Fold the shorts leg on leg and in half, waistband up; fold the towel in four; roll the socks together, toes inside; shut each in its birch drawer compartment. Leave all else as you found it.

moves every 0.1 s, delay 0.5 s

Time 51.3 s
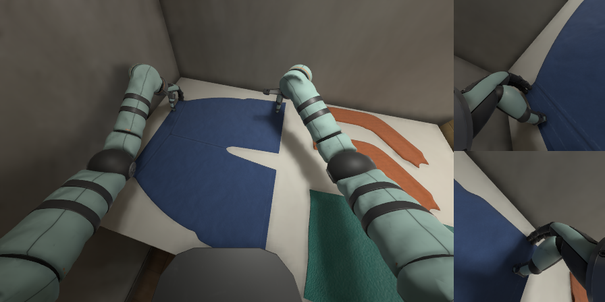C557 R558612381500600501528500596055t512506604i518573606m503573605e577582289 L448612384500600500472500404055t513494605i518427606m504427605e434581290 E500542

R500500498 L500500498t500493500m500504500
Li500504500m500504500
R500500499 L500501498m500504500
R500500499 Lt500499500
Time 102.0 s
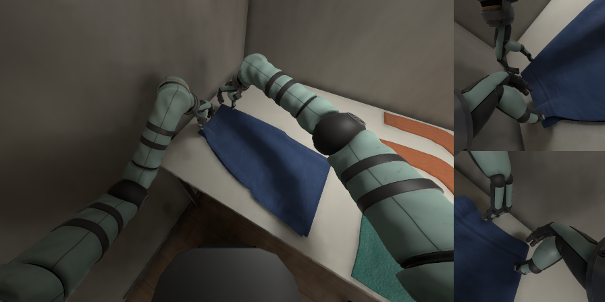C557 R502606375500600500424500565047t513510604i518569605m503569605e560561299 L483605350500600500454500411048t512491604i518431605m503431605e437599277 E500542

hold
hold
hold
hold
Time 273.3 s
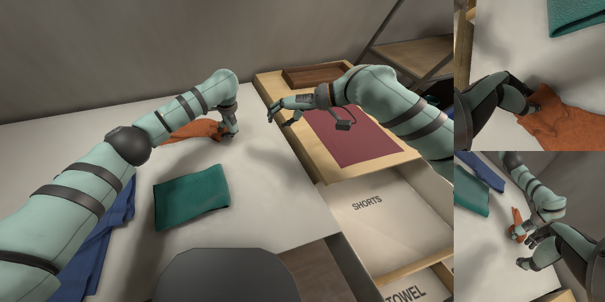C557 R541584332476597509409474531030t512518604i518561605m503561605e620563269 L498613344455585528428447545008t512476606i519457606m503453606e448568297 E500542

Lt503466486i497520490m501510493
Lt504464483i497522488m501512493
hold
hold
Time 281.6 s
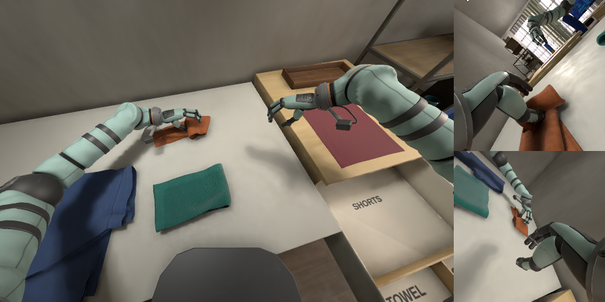C557 R542584331475596508409474531030t512518604i518561605m503561605e621563269 L471607350559579517424561478046t513490604i518432605m503432605e398580273 E500542

L496496498500500502500e501501500
L491494496499500504500e496496499
L490493495499500505500
L491493496499500505500
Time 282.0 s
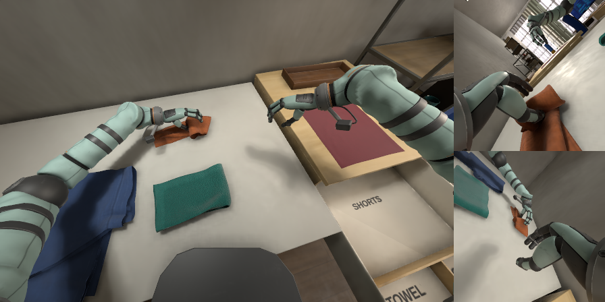C557 R542584332475596508409474531030t512518604i518561605m503561605e621563269 L472607350559579517424562478044t513489604i518432605m503432605e399582273 E500542

L494491498499501506500
L497490499498501507500
L499487499498502508500
L500484500498504510500
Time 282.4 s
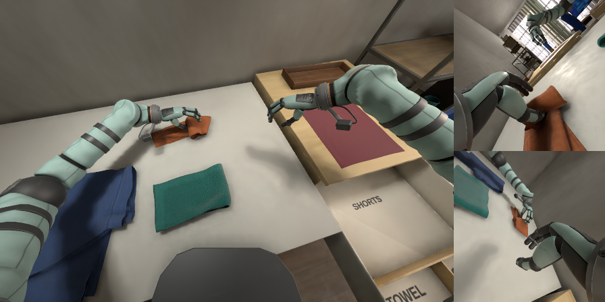C557 R542584331475596508409474531030t512518604i518561605m503561605e621563269 L469605349555582516421557477044t513489604i518432605m503432605e397581272 E500542

L501482501497504511500
L501482502497504511500
L501485502498504511500
L502488502498504511500
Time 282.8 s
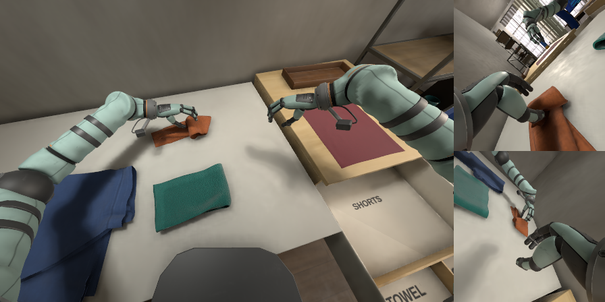C557 R542584331475596508409474531030t512518604i518561605m503561605e621563269 L467601349547588513415548477044t513489604i518432605m503432605e395574274 E500542

L503492502498504511500
L504496501499505511500
L506497502499505511500
L508497502499505510500
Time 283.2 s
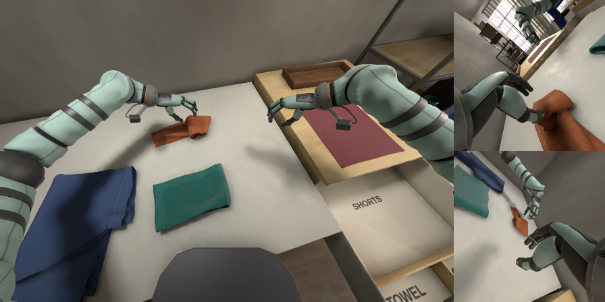C557 R542584331475596508409474531030t512518604i518561605m503561605e621563269 L467595350532595507407533481044t513489604i518432605m503432605e397564281 E500542

L509498502499505510500
L510498503500504509500
L512498503500504509500
L512498503499504509500
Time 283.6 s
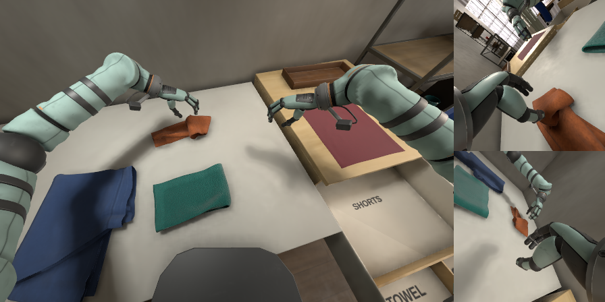C557 R542584331475596508409474531030t512518604i518561605m503561605e621563269 L468594351516599503402516487044t513489604i518432605m503432605e402558286 E500542

L512498503499504508500
L511498503500504507500
L506499501
hold
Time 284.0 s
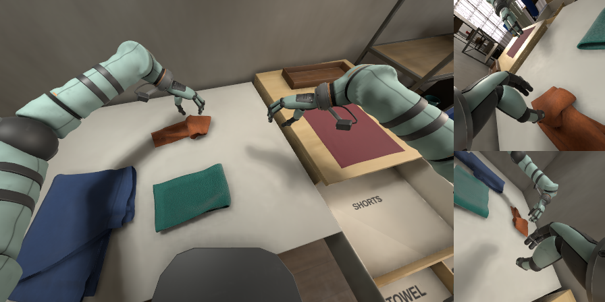C557 R542584331475596508409474531030t512518604i518561605m503561605e621563269 L473594352502600501400502494044t513489604i518432605m503432605e410554292 E500542

L499498498500500500500
hold
L500498499
L501499499500500501500
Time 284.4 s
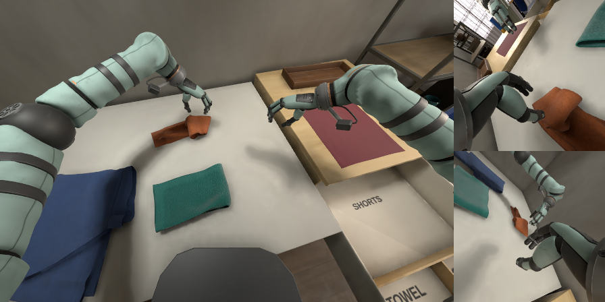C557 R541584331475596508409474531030t512518604i518561605m503561605e621563268 L476594354492600500400492500044t513489604i518432605m503432605e417551295 E500542

L503503499500500503500
L505508498501501504500
L507510498501501505500
L507511499500500506500
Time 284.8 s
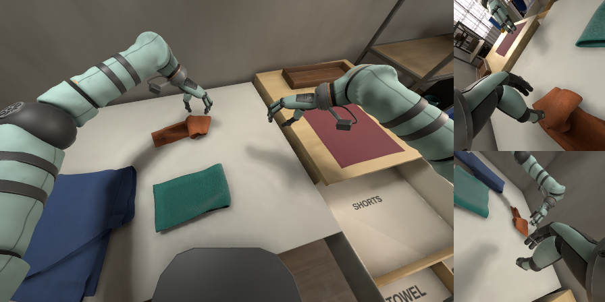C557 R542584331475596508409474531030t512518604i518561605m503561605e621563268 L477594354492600500400492500044t513489604i518432605m503432605e418551296 E500542

L506512499500500507500
L505513498500501506500
L503514498500501505500
L501514499500500504500
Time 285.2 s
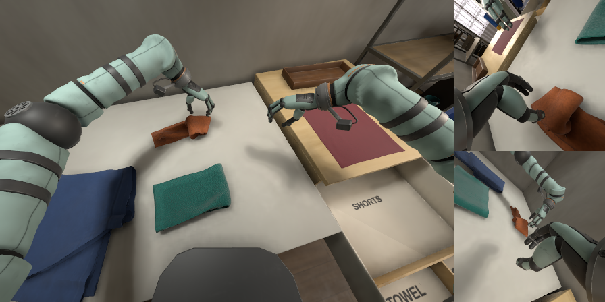C557 R542584331475596508409474531030t512518604i518561605m503561605e621563269 L479597354486599501401486501044t513489604i518432605m503432605e420552296 E500542

L500513499501500503500
L499512499e505504500
L499511498
L499510498
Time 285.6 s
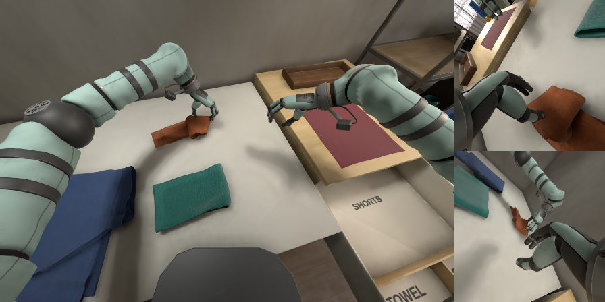C557 R541584331475596508409474531030t512518604i518561605m503561605e621563268 L481603354477597500403477501044t513489604i518432605m503432605e425553298 E500542

L500506499
L500500499
hold
hold
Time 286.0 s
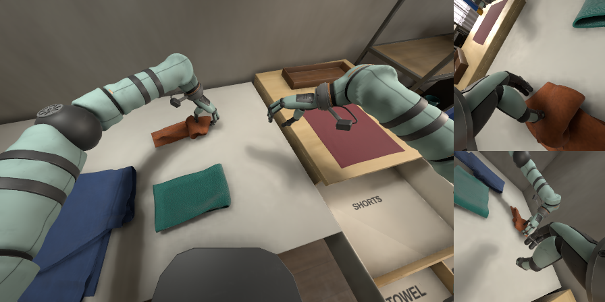C557 R542584331475596508409474531030t512518604i518561605m503561605e621563268 L481610354474597501403474501044t513489604i518432605m503432605e427555298 E500542

hold
hold
hold
hold
L497500498499500498500t500497500i500503500m500503500
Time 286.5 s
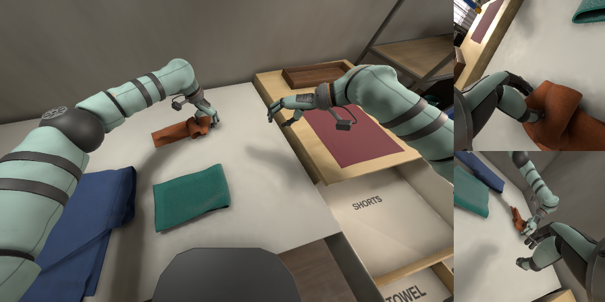C557 R542584331475596508409474531030t512518604i518561605m503561605e621563269 L481612354474597501403474501044t513489604i518432605m503432605e427556298 E500542

L496501498t500495500i500505500m500505500
L496501499500500500500m500505500
L496500499500500503500t500495500i500505500m500505500
L496499499500500504500t500496500i500505500m500505500
L497499499500500505500t500496500m500505500
L497499499501500506500t500496500i500505500m500505500
L497499499501500506500t500496500i500505500m500505500
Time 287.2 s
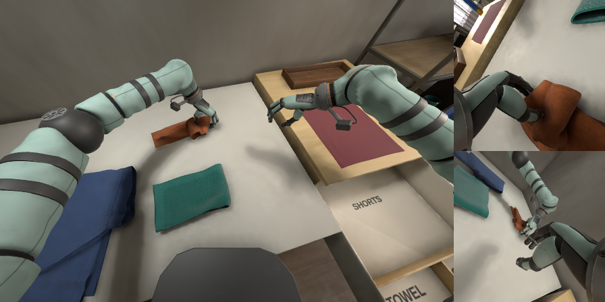C557 R542584331475596508409474531030t512518604i518561605m503561605e621563269 L480612354476597500403476502039t513487604i518435605m503436605e427557297 E500542

L497499498500500507500t500496500m500505500
L497499498500500509500t500496500i500505500m500505500
L498499499500500512500t500496500i500505500m500506500
L498499499500500513500t500496500i500505500m500506500
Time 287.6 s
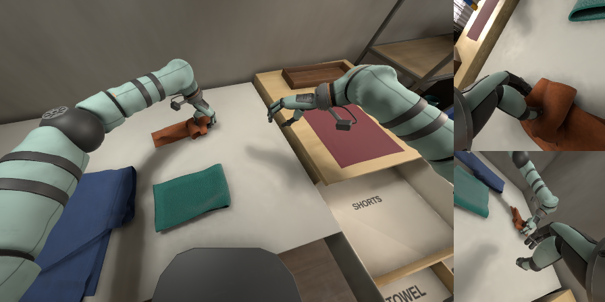C557 R542584331475596508409474531030t512518604i518561605m503561605e621563269 L479612354469595500405469502029t513482604i518441605m503441605e428555298 E500542

L497498499501500509500t500495500i500505500m500506500
L497498499501500504500t500495500i500505500m500506500
L498498498t499495500i500505500m500506500
Lt499494500i500506500m500506500
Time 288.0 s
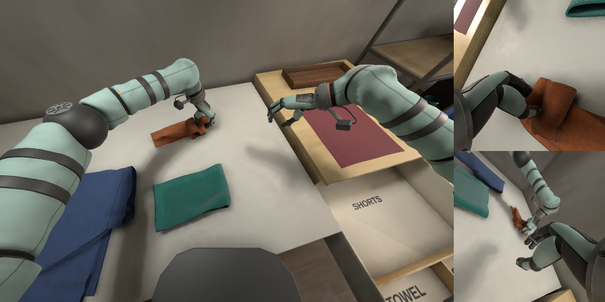C557 R542584331475596508409474531030t512518604i518561605m503561605e621563269 L477613354457590500410457502020t513479604i518446605m503447606e433553299 E500542

Lt500494499i500506499m500507499
Lt500492499i500507499m500507499
Lt500496499i500507498
Li500507498
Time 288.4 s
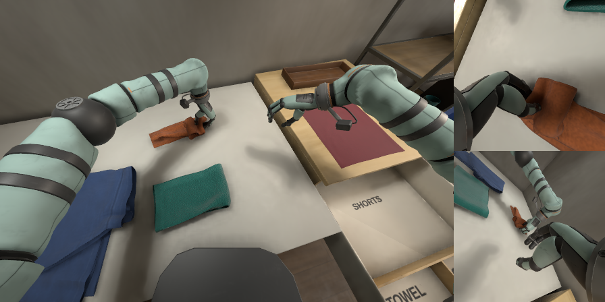C557 R541584331475596508409474531030t512518604i518561605m503561605e621563269 L476612354447585501415447501010t513475605i518451606m503453606e435552300 E500542

Lt500489497i499506498m501506497
Lt502476492i498512495m501509495
Lt504466485i497519490m502512492
Lt504464483i497521489m502513492
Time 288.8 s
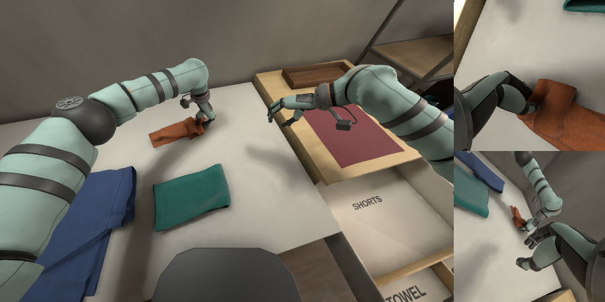C557 R542584331475596508409474531030t512518604i518561605m503561605e621563268 L476612354447585501415447501005t513474606i518455606m503457607e435552300 E500542

hold
hold
hold
L498494498500499497500i497521489m501514492
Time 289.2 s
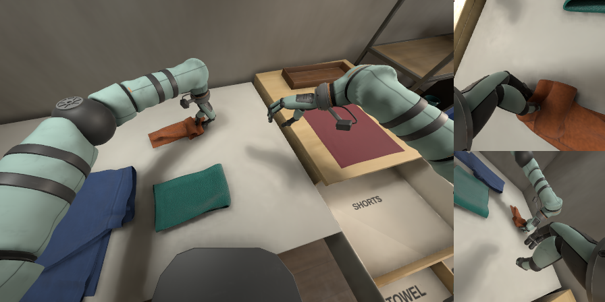C557 R542584331475596508409474531030t512518604i518561605m503561605e621563268 L476612354447585501415447501003t512474606i518457606m501459606e435552300 E500542

L496489498500498493500
L495488497500497492500
L495488497500497492500t504465483
L495488497500497491500
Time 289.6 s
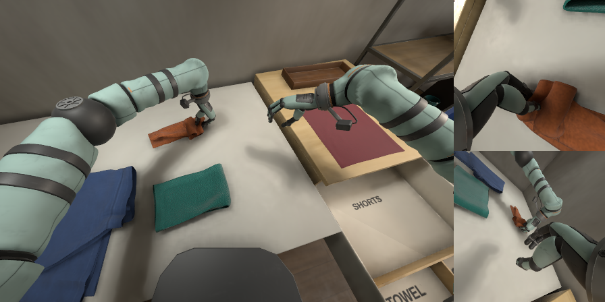C557 R542584331475596508409474531030t512518604i518561605m503561605e621563269 L476612354447585501415447501003t513473605i518457606m503458607e435552300 E500542

L494489498500497490500
L493490498501497490500
L493491497501496489500
L493492497501496488500
